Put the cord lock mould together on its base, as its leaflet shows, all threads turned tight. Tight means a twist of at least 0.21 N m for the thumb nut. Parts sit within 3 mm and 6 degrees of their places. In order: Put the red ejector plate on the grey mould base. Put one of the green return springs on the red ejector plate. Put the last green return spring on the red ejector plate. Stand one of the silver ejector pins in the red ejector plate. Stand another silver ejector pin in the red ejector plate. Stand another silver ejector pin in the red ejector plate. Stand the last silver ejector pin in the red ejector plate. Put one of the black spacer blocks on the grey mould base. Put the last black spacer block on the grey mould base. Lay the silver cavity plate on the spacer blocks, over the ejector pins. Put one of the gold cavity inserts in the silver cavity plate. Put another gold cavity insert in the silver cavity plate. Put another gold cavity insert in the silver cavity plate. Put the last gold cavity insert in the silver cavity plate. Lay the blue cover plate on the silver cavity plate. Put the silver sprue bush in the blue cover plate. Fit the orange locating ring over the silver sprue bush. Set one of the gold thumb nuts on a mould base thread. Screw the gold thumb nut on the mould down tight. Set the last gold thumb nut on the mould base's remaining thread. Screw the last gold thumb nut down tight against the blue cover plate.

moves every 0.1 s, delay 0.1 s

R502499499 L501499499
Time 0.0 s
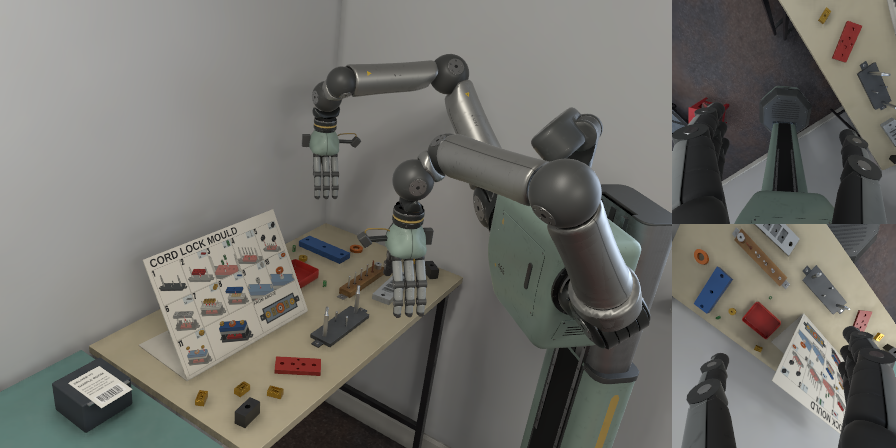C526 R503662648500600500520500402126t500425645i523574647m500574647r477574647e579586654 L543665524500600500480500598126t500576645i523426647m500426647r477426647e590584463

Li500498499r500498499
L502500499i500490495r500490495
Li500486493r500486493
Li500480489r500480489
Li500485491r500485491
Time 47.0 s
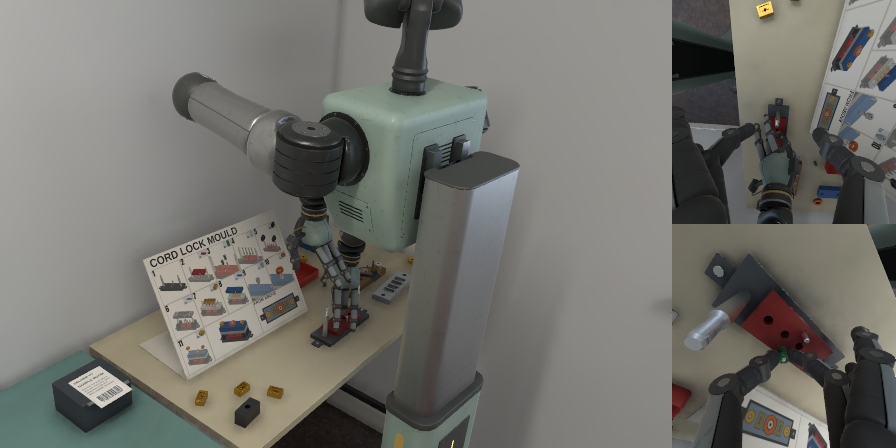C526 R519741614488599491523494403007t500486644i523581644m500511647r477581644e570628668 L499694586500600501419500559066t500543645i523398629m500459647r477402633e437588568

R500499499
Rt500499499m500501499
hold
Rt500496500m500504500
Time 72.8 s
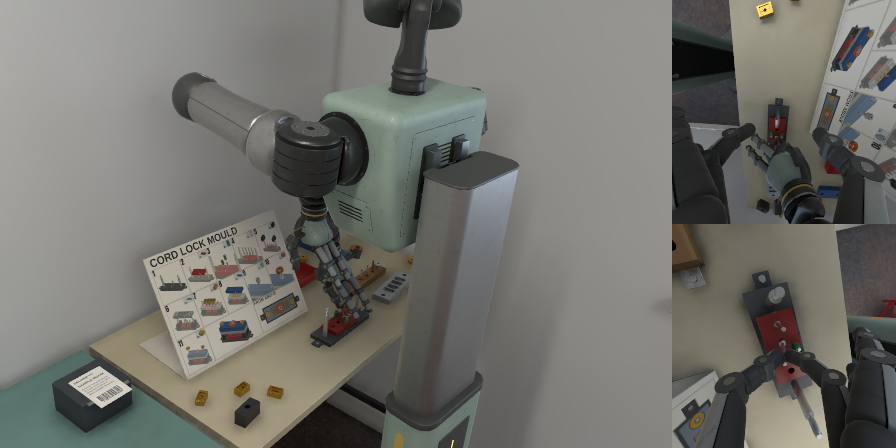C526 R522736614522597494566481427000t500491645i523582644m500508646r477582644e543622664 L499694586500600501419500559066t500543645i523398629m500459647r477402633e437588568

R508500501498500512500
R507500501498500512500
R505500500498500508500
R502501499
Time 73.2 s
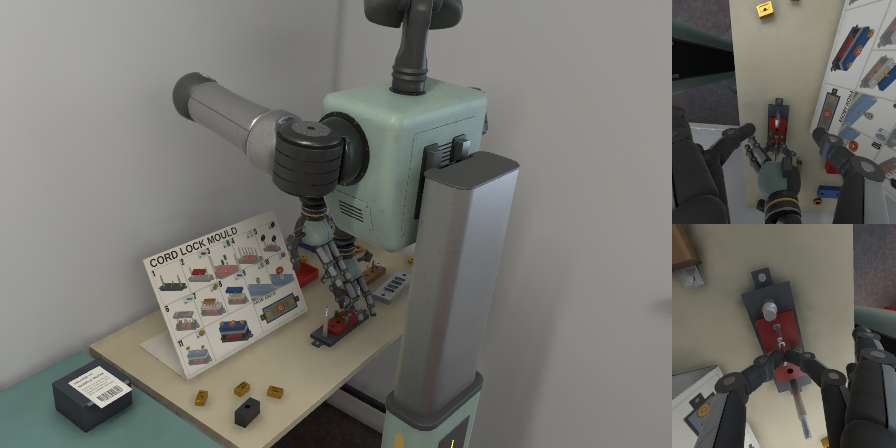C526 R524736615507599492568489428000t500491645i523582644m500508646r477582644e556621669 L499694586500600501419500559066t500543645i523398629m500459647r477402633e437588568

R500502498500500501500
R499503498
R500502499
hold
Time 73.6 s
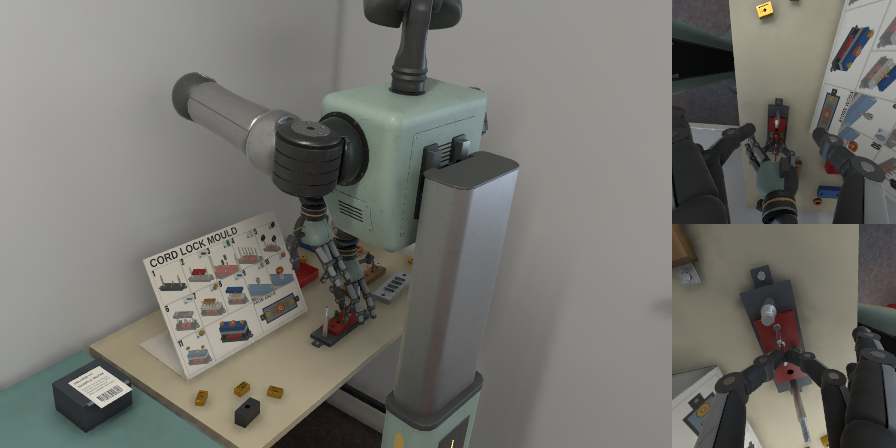C526 R524737615506599492568490428000t500491645i523582644m500508646r477582644e556622669 L499694586500600501419500559066t500543645i523398629m500459647r477402633e437588568

R501499499
hold
hold
hold
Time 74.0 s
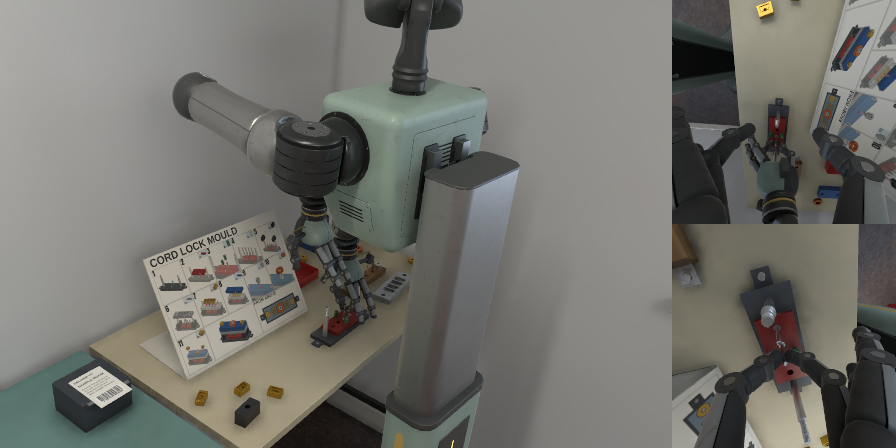C526 R524737615506599492568490428000t500491645i523582644m500508646r477582644e556622669 L499694586500600501419500559066t500543645i523398629m500459647r477402633e437588568

hold
hold
Rt500506497i500499500m500491496r500499500 L494499495
R501499499t500501500i500499500m500499500r500499500 L486499491
Rt500499500i500501500m500501500r500501500 L475500484
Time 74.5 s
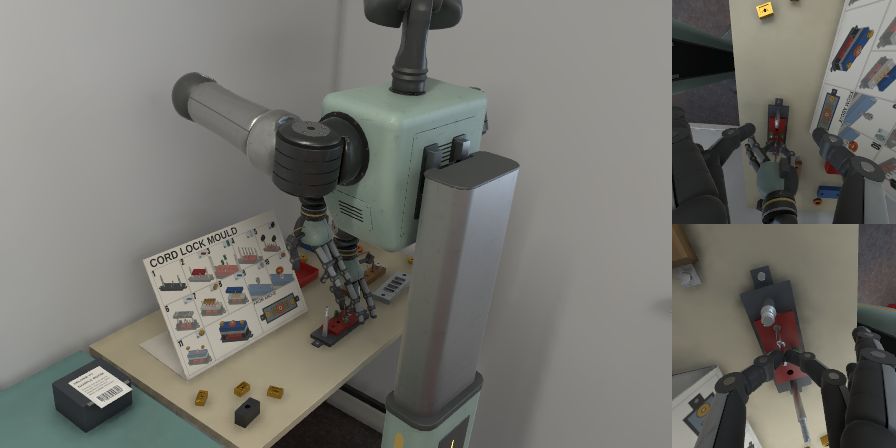C526 R524737615506599492568490428000t500491645i523581644m500508646r477581644e556622669 L497694585500600501419500559066t500543645i523398629m500459647r477402633e435588565

Ri500501500r500501500 L465500479
R499499498t500499500m500500499 L457500475
Rt500499500m500500499 L453500472
Rt500495500m500504500 L455500473e473491450
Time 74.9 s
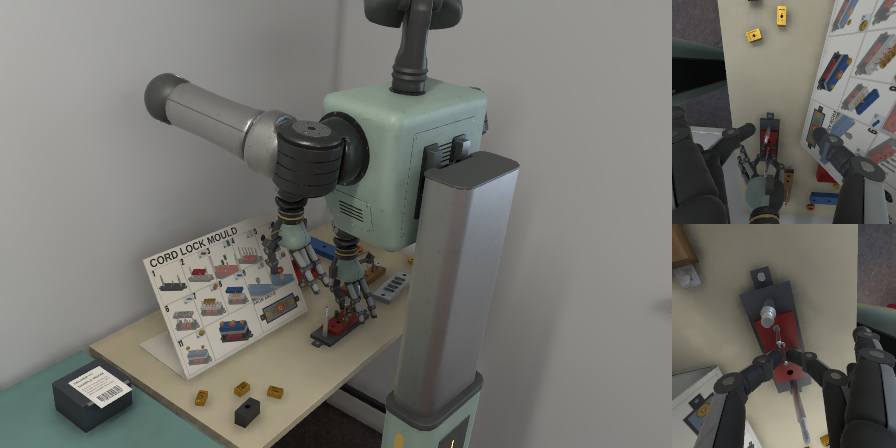C526 R524737615506599492568490428003t500489645i523583644m500510647r477583644e556622669 L483694578500600501419500559066t500543645i523398629m500459647r477402633e424587553

R501498499t500494500i500510494m500505500r500510494 L462499477
R501492500t500495500i500511493r500511493 L472499483
R501483500t500499500i500511493m500501500r500511493 L483499490
R501474500t500498500i500508494m500502500r500508494 L493500495
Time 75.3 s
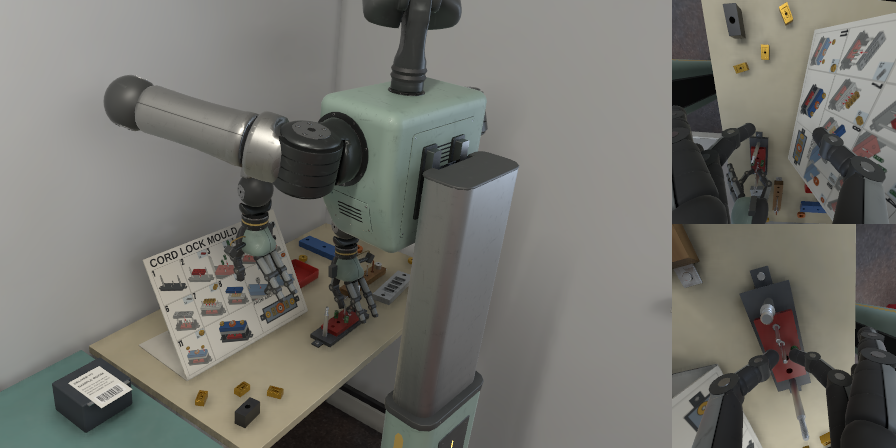C526 R524735615506599492568490428012t500484645i523589640m500514647r477589640e557621669 L466694569500600501419500559066t500543645i523398629m500459647r477402633e414584534

R502468503i500508494r500508494
R504470514500498500500
R506477526501495500500
R509489538501493500500i500504496r500504496
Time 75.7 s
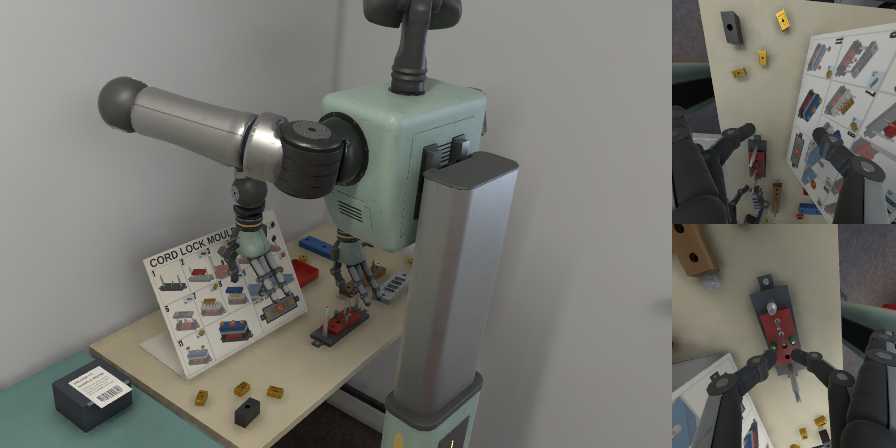C526 R525723617506600492569490428015t500483645i523598634m500516647r477598634e560613672 L464695568500600501419500559066t500543645i523398629m500459647r477402633e413584531

R511499548501492500500i500504496r500504496e532484507
R513503556500491500500e535483506
R513504558500490501500e537492502
R514504560501490501500e537497500 L500499499
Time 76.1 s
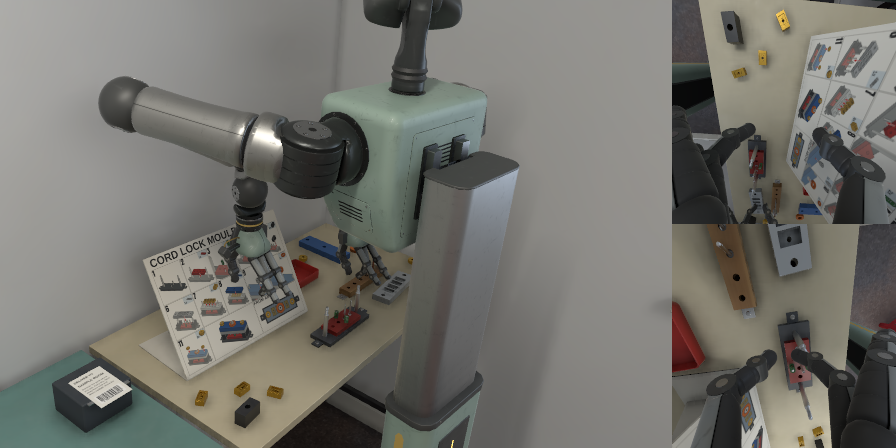C526 R530721638507600494577491437016t500483645i523599633m500516647r477599633e574605675 L464695568500600501419500559066t500543645i523398629m500459647r477402633e413584531

R515504558501490500500
R511505548501492500500
R508506535501494501500
R505509520
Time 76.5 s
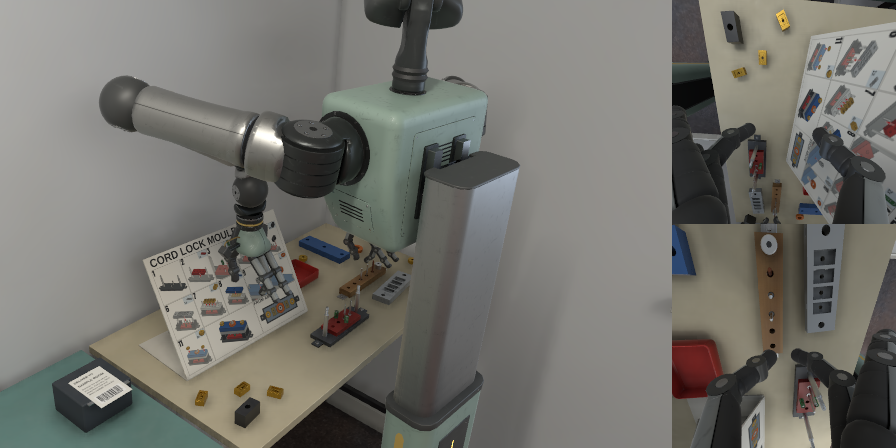C526 R536724662507600495585492449016t500483645i523599633m500516647r477599633e587604674 L464694568500600501419500559066t500543645i523398629m500459647r477402633e413584531

R502511508501498500500
R500508501
R501505500
hold
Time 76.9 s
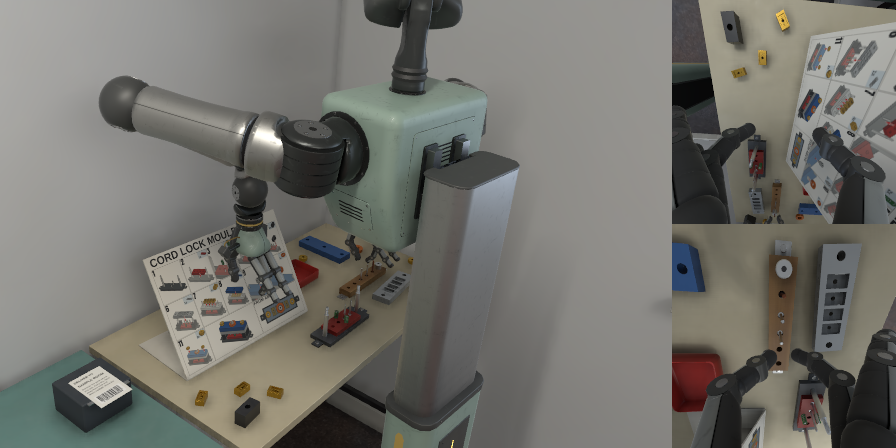C526 R538728668507600496587492452016t500483645i523599633m500516647r477599633e587605674 L464694568500600501419500559066t500543645i523398629m500459647r477402633e413584531

R500500499
hold
hold
hold
R500504498
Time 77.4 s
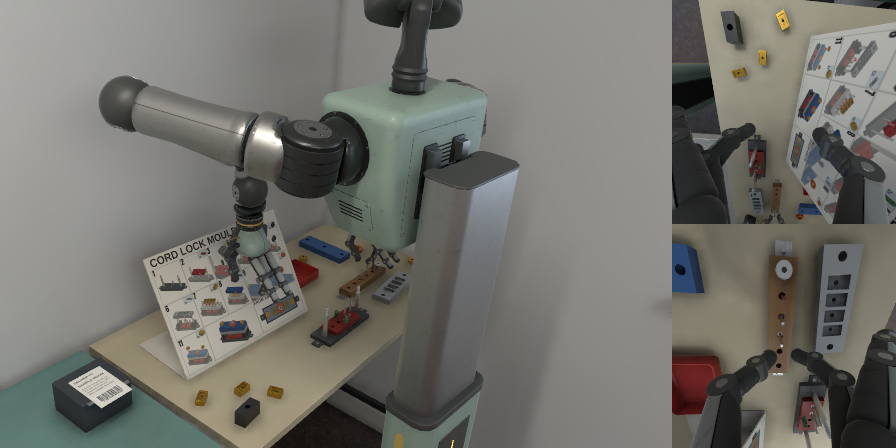C526 R538729669507600496587492452016t500483645i523599633m500516647r477599633e587606674 L464694568500600501419500559066t500543645i523398629m500459647r477402633e413584531

R500510498
R500516498501500500500
R500519498t500502500m500498500
R500516499t500505500m500495500
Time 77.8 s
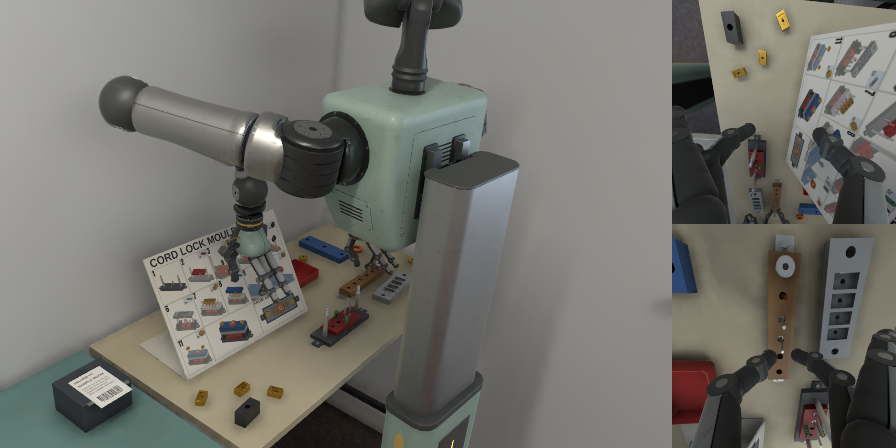C526 R538735668507600497587493452015t500483645i523599633m500516647r477599633e584609674 L464694568500600501419500559066t500543645i523398629m500459647r477402633e413584531

R500511499
Rt500505500m500495500
Rt500505500m500495500
Rt500505500m500495500
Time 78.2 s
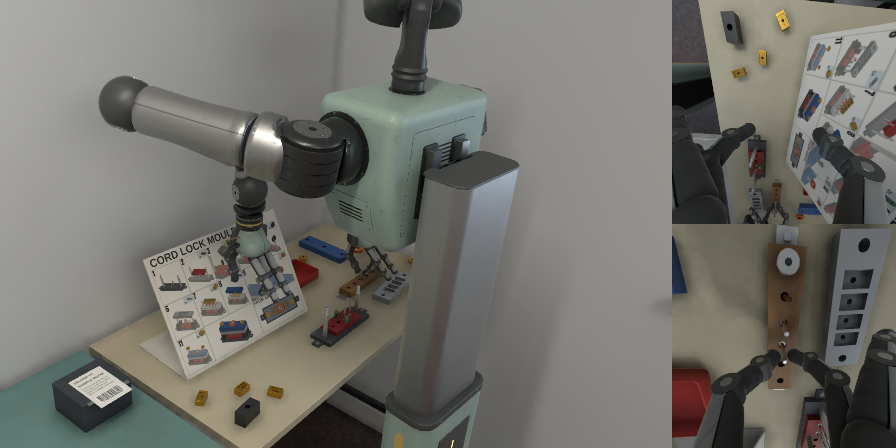C526 R537739668507600497587493452006t500488645i523599633m500511647r477599633e583611673 L464694568500600501419500559066t500543645i523398629m500459647r477402633e413584531

Rt500505500m500495500
Rt500503499i500504497m500496498r500504497
Rt500506497i500501499m500490495r500501499
Rt500509495i500497502m500484491r500497502
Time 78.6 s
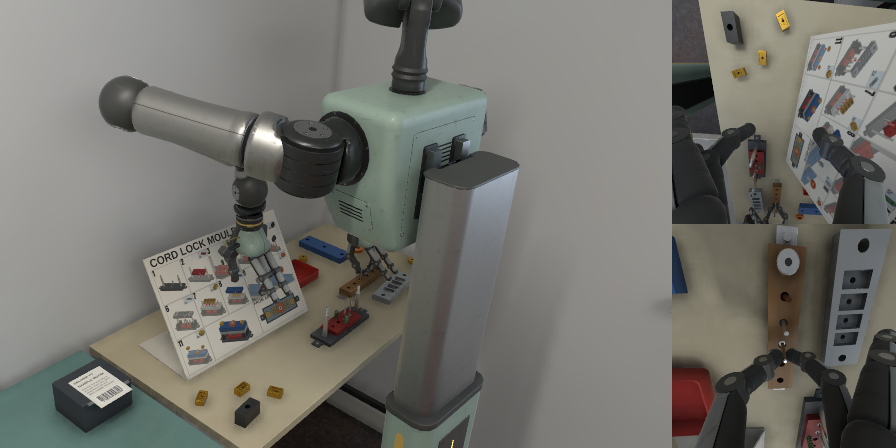C526 R537738668507600497587493452001t500490645i523600631m500509647r477600631e583611673 L464694568500600501419500559066t500543645i523398629m500459647r477402633e413584531

R500492499t500510495i500494505m500484492r500494505
R500485498t500511495i500494505m500483492r500494505
R499482493i500494505r500494505
R497482485501498500500i500494505r500494505
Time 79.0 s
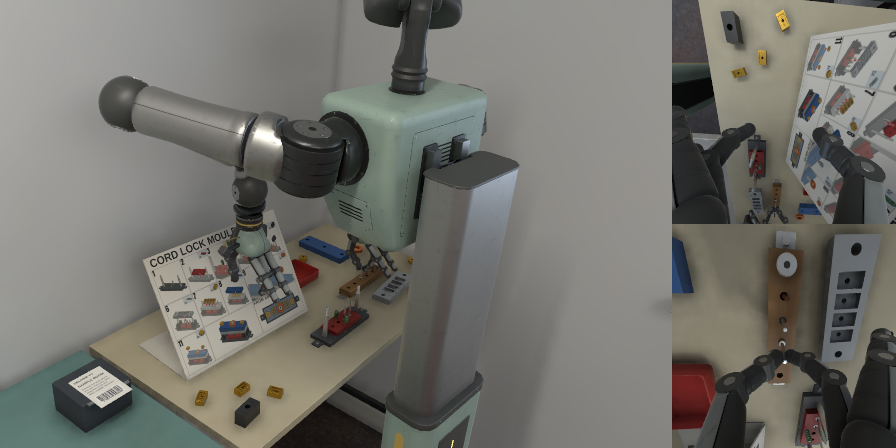C526 R537735668507600497587493452000t500491645i523595636m500508646r477595636e584610674 L464694568500600501419500559066t500543645i523398629m500459647r477402633e413584531

R494484472503495500500
R491487460504493500500
R488486451505491501500i500497502r500497502
R487484444505490500500
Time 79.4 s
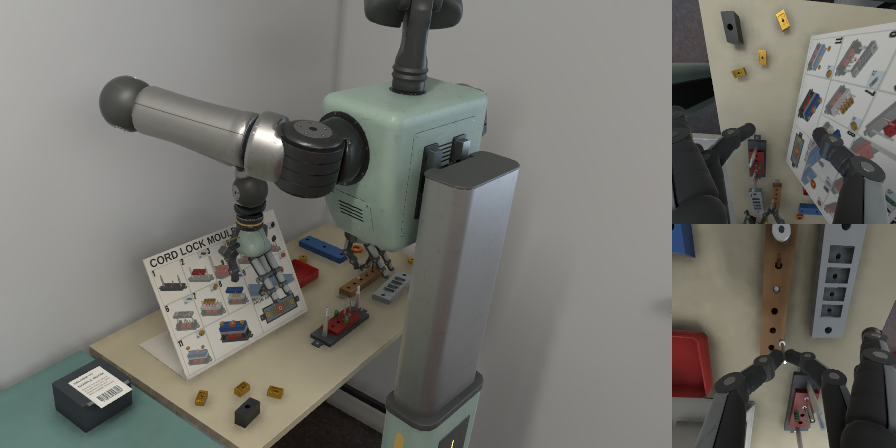C526 R533727652506600503592496460000t500491645i523589640m500508646r477589640e581609674 L464694568500600501419500559066t500543645i523398629m500459647r477402633e413584531

R487484443505490500500
R486484442506490500500e443509493
R487484444506490499500e432509487
R487484444506490499500e423510477
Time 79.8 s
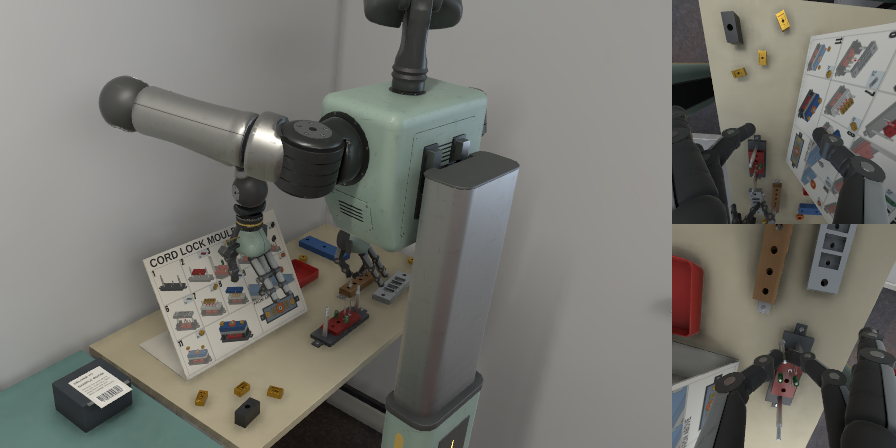C526 R527721631505599511596499473000t500491645i523587641m500508646r477587641e566611673 L464694568500600501419500559066t500543645i523398629m500459647r477402633e413584531

R488487449505492499500e420500469
R490493456504493499500e422491461
R493507468504494499500e443500465
R496521478502496499500e471516474
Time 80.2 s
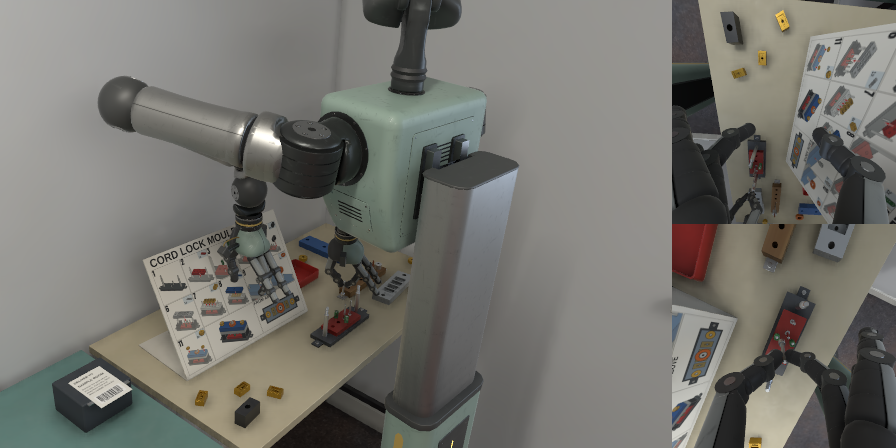C526 R521719610504598520599499486000t500491645i523587641m500508646r477587641e526613658 L463694568500600501419500559066t500543645i523398629m500459647r477402633e413584531

R499528489
R501528497
R502522500
R502515500e509514500
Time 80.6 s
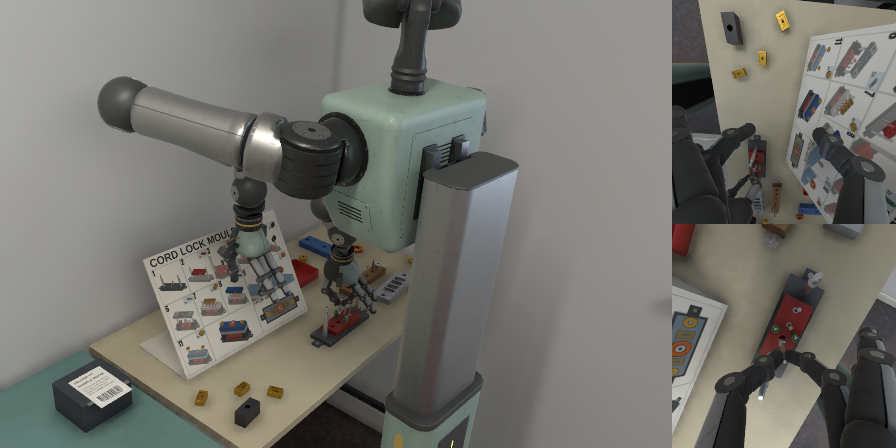C526 R520730607505598520599498487000t500491645i523587641m500508646r477587641e525621654 L464694568500600501419500559066t500543645i523398629m500459647r477402633e413584531

R501509499e509511502
R500506499
hold
hold
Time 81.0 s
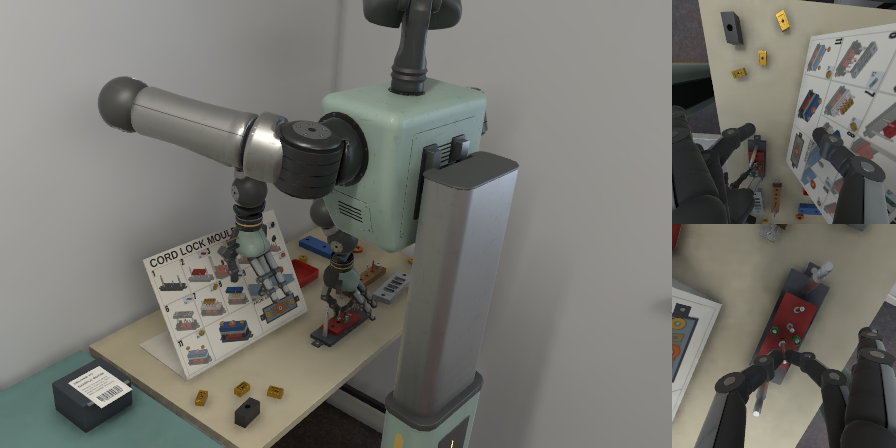C526 R520733607504598520599498487000t500491645i523587641m500508646r477587641e527624654 L464694568500600501419500559066t500543645i523398629m500459647r477402633e413584531

hold
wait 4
R502500501
hold
hold
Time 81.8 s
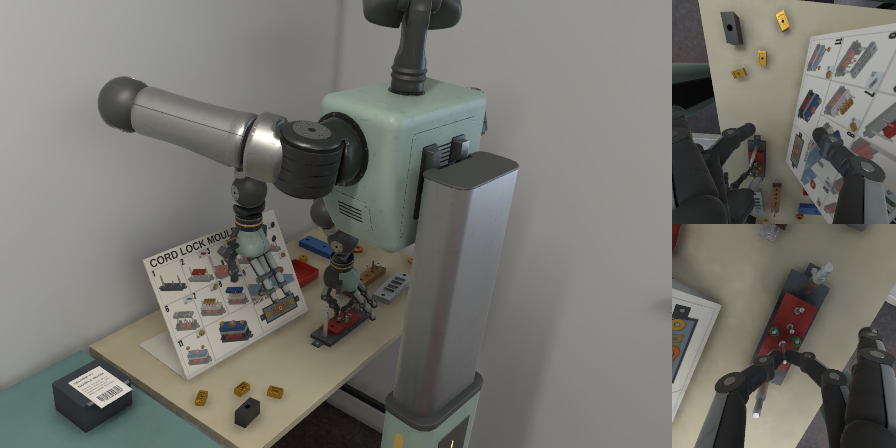C526 R520734607504598520599498487000t500491645i523587641m500508646r477587641e527624654 L464694568500600501419500559066t500543645i523398629m500459647r477402633e413584531

R501499499
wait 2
R500501499501500500500
R500502499
R501502499
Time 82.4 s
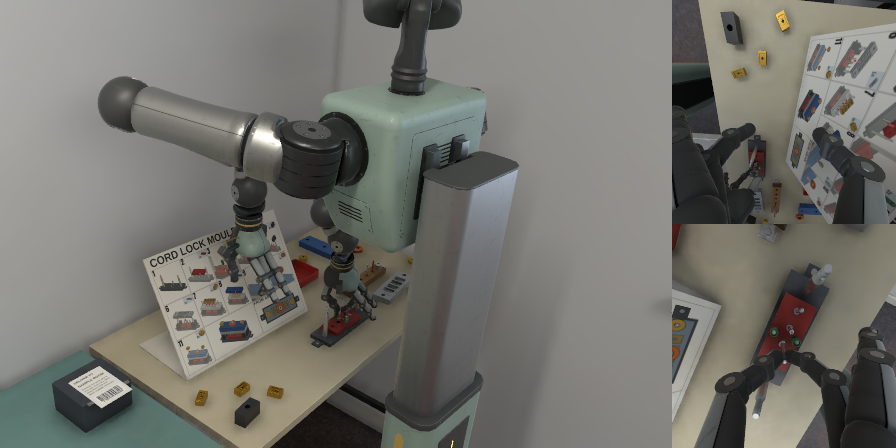C526 R520734607504598520599498487000t500491645i523587641m500508646r477587641e526625653 L464694568500600501419500559066t500543645i523398629m500459647r477402633e413584531

R501502499
hold
R501500498
R502500497
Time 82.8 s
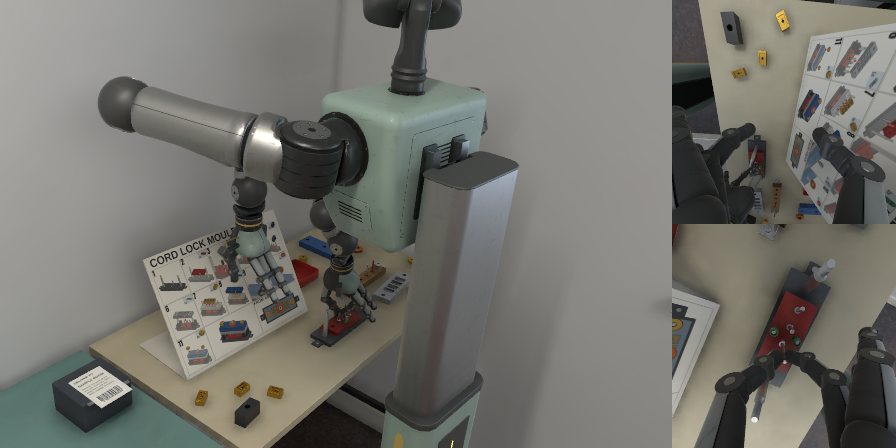C526 R520735607505598521599498487000t500491645i523587641m500508646r477587641e526626653 L464694568500600501419500559066t500543645i523398629m500459647r477402633e413584531

hold
R501500498
R501500498
R501500501496500499500
